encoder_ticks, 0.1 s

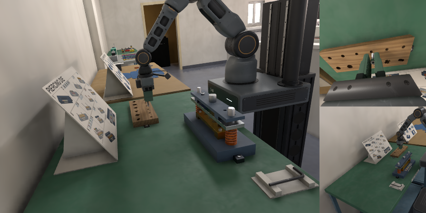R joints 6 34 108 0 38 -7, 499 -45 82, 1 0 -100, -1 100 0, 12. Torso joints 569. Base. Camera 592 870 371, -14 -93 -34, -98 19 -11
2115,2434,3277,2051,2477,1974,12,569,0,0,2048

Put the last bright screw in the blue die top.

2067,2360,3319,2050,2511,1953,0,569,0,0,2048
